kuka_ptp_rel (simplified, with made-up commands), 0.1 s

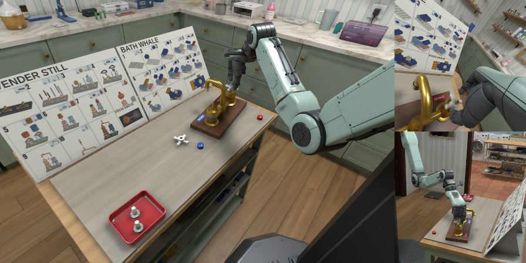R joints 87 22 94 -6 -77 8, 113 -647 137, -1 -5 -100, -9 -99 5, 31, tips 19 21 149, 19 90 150, 8 53 84, -13 48 77. Torso joints 631. Base. Camera 466 115 561, -20 -73 -65, -97 23 4

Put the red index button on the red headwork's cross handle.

PTP_REL {A1 0.64, A2 -0.91, A3 2.34, A4 0.10, A5 -1.31, A6 -0.23}
GRIP(31.7)
SET_ring({ring_x 0.0, ring_y -0.3, ring_z 1.5})
